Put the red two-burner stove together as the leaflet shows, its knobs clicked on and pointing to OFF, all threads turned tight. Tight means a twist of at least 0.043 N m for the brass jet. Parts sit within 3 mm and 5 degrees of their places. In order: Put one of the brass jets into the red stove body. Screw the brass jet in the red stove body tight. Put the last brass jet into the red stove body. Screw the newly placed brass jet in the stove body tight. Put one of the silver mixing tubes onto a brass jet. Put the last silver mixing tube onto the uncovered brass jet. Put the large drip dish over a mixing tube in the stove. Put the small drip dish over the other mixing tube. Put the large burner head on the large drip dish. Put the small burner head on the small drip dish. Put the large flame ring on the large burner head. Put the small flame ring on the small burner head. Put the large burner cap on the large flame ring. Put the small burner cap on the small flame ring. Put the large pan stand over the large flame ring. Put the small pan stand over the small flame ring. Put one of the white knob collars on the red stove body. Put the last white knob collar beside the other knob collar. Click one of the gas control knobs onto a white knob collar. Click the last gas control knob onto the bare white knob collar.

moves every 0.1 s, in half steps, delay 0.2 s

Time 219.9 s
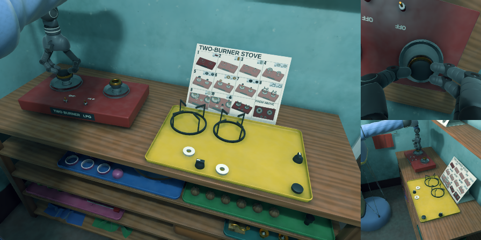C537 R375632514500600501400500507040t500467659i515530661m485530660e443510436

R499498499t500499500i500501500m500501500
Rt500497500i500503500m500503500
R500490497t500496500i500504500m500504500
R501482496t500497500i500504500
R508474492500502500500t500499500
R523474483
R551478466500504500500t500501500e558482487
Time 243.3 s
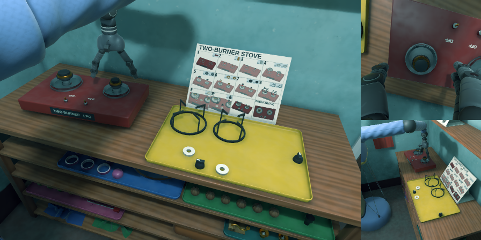C537 R436625499500600501400500506152t500409677i515589678m485589679e497503415

R590498469492440500500t500507499i500490499m500490499
R595508467492436497500t500506500i500489500m500489500e524480479
R595520467492436494500t500506500i500488500m500488500e516482484
R593528466492434494500t500507500i500488500m500488500e514486486
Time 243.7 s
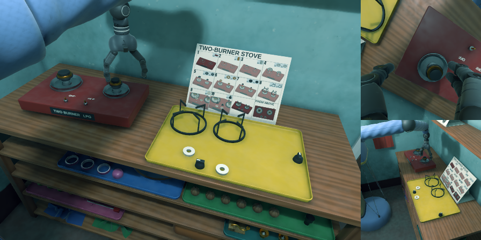C537 R452624494501600497404500471128t500424677i515574678m485574678e503498410

R596528466493434493500t500507500i500488500m500488500e516488484
R596526466494434492500t500508500i500488500m500488500e521492482
R595522465494434492500t500508500i500488500m500488500e534510475
R596516466496434493500t500509500i500488500m500488500e541510467
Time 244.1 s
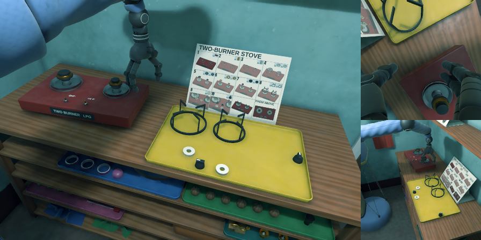C537 R473629487508599492430500429105t500432677i515559678m485559678e508493405

R595514465497434492500t500509500i500488500m500488500e548514460
R593508466499436490500t500510500i500488500m500488500e557518452
R593508463500434489500t500509500i500488500m500488500e568528438
R593506466501436490500t500511500i500488500m500488500e573532426
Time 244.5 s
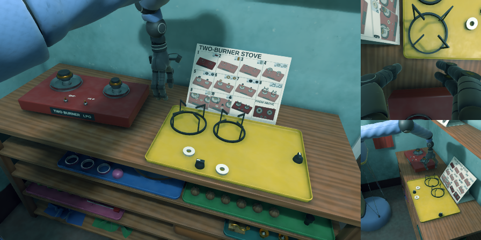C537 R495634480517599495473500404080t500442677i515544678m485544678e517493397

R589504467501438490500t500512500i500488500m500488500e578550419
R575504470503448492500t500512500i500488500m500488500e569548422
R558504476503460494500t500512500i500495500m500495500e549526436
R538500484501472496500t500512500i500495500m500495500e530516459
